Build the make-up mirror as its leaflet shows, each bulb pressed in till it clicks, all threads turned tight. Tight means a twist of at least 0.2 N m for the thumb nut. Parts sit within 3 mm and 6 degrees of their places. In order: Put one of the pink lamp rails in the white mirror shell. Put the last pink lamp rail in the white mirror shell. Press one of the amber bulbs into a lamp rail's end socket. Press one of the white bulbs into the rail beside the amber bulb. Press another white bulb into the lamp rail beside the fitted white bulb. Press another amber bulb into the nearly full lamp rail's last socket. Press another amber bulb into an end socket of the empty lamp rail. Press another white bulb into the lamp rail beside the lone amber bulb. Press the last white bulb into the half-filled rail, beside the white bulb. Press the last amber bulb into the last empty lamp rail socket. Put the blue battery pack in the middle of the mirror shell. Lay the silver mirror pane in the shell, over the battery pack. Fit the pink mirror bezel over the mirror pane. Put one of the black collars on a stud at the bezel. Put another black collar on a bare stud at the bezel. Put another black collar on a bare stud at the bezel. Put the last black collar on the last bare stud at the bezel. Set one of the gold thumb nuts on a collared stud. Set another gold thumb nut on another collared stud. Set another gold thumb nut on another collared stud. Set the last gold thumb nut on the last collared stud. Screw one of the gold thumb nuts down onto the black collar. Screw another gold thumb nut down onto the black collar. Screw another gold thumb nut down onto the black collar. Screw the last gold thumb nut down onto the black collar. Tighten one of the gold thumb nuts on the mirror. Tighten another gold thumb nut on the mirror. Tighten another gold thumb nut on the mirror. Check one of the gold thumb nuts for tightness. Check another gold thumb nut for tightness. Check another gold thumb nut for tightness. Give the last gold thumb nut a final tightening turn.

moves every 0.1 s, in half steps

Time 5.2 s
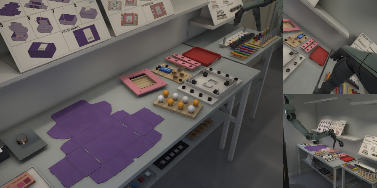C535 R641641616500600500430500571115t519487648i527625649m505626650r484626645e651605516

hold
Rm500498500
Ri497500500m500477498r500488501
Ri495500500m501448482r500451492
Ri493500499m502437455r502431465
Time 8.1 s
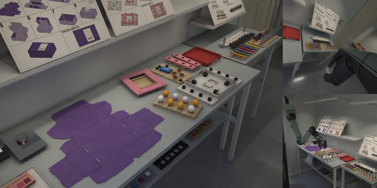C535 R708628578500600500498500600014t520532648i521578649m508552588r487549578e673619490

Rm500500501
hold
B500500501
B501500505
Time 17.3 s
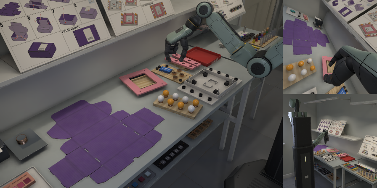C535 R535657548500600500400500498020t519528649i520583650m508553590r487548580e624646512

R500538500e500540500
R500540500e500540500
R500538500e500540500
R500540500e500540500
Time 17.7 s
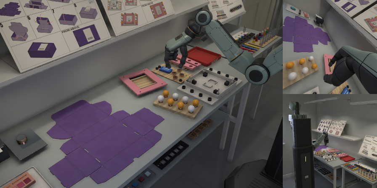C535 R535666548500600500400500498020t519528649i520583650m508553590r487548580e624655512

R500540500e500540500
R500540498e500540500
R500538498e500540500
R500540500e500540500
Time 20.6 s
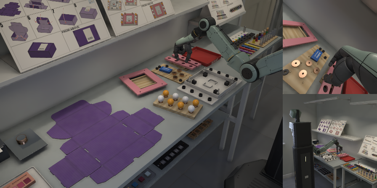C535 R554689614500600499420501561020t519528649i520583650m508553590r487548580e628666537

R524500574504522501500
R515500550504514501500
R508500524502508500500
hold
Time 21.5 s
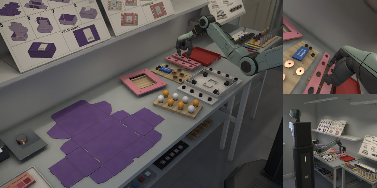C535 R557689626500600500428500570020t519528649i520583650m508553590r487548580e628662542

R489510496500498500500
R477520493500496500500
R473532493500494500500
R479538494502494500500
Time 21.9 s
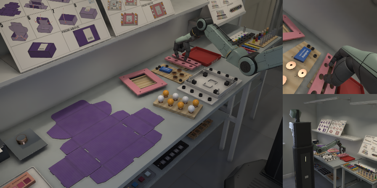C535 R553693625500600500426500568020t519528649i520583650m508553590r487548580e627661542

R489536496
R496528497
R500516498500500500500
hold
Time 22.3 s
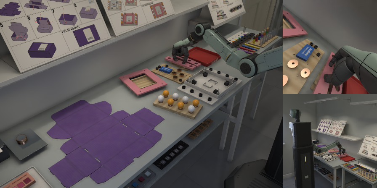C535 R552699625500600500425500567019t519530648i520582649m508552590r487548580e627663540

hold
R500502500t500503500i500499500
Rt500504500i500497500
Rt500499500
Rt501499500i500501500
Rt501505499i501497499m500500499r500500499
Rt501510498i501493498m500500496r500500496
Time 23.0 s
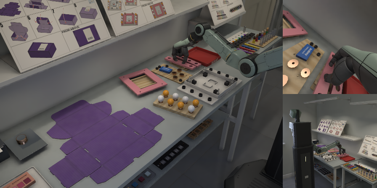C535 R552700624500600500425500567017t519531648i520581649m508552589r487548580e627663540

Rt501513498i501489498
Rm500500496r500500496
R500492500m500500496r500500497
R500482500t501511497m500500496r500500497
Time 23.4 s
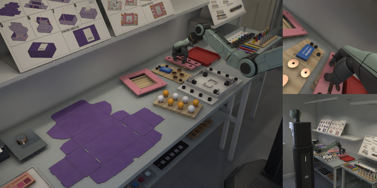C535 R552699624500600500425500567014t520533649i520581650m508553584r487549575e627663540

R501462494i502489497m500500496r500500497
R501444484m500500496r500501497
R503440462
R507452430500502500500m500500497r500501497
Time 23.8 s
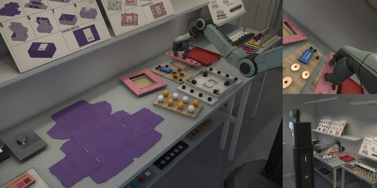C535 R552689620500600501426499567014t520533648i521580649m508553579r487549571e626663539

R510474406498504500500
R510490398m500501498r500501498
R510498396498502498500
R510502396498504498500m500501499r499502499
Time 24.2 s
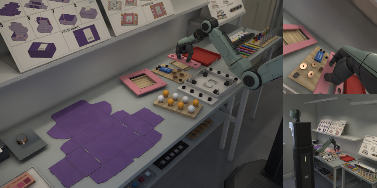C535 R555685599499600501427499569015t520533648i521580649m508553576r487551568e628674527

R510502394
R510502394
R512502394498502498500
R510502394
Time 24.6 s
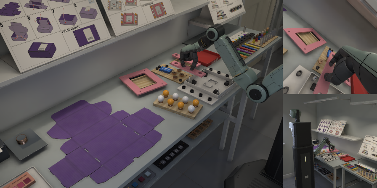C535 R557685576499600501429498570015t520533648i521580649m508554576r486552568e632683514

R510502396496504499500
R510502396
R510506398498502498500
R510514404498502498500
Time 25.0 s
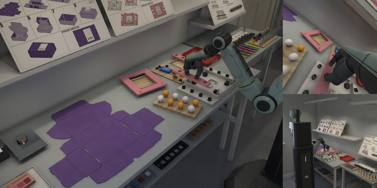C535 R560686554499600501430499572015t520533648i521580649m508554576r486552568e636689501

R509522424
R504530456
R502528480
hold
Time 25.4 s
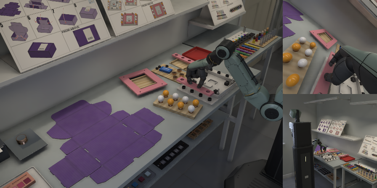C535 R561691543500600501431499572015t520533648i521580649m508554576r486552568e641692494

hold
hold
hold
hold
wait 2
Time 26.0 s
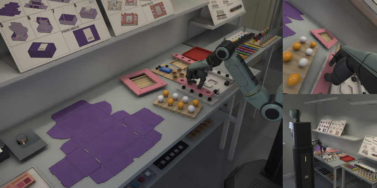C535 R561691543500600500431500572015t520533648i521580649m508554576r486552568e642692494

R510514500500498500500
R518528499500494500500
R516532499
R508528500
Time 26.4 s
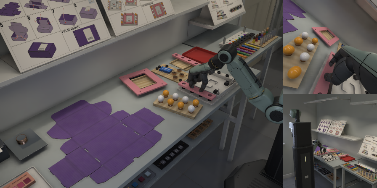C535 R564697543500600500429500570015t520533648i521580649m508554576r486552568e646694492

R502516500
R500506500
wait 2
R500500500
hold
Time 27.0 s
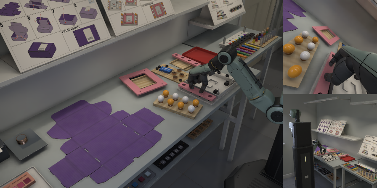C535 R564698543500600500429500570015t519533648i521580649m508554576r486552568e647694492

hold
R500500500
Rt501506499i501494499
Rt500501500i500499500
Rt500499500i500501500
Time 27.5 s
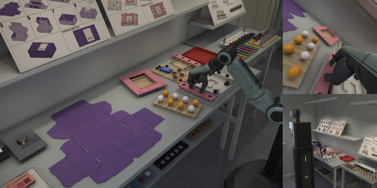C535 R564698543500600500429500570016t519533648i521582650m508554576r486552568e647694492

hold
Rt500499500
Rt500499500i500501500
Rt500498500
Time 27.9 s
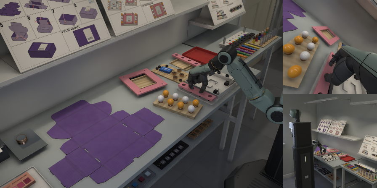C535 R564698543500600500429500570017t519532648i521583650m508554576r486552568e648694492

hold
Ri500499500
hold
Ri500498500
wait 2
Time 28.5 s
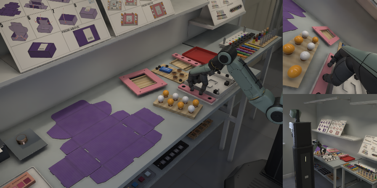C535 R564698543500600500429500570018t519531648i521581650m508554576r486552568e648694492

R500484500t501499500
R501466504
R501448525t500498500i499501500m500499505r500498504
R500442551i500502500m500499507r501497508
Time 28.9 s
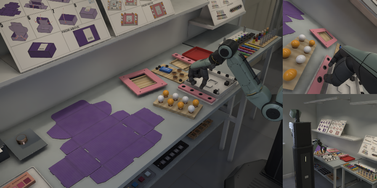C535 R564689546500600500429500570019t520529648i520582650m508553579r486551570e643692495

R501462580500502500500i500502500m500500507r501497508
R503486600500504500500i500502500m500500503r500499506
R503498609500504500500m500500503r500500504
R503500609500504500500r500500503
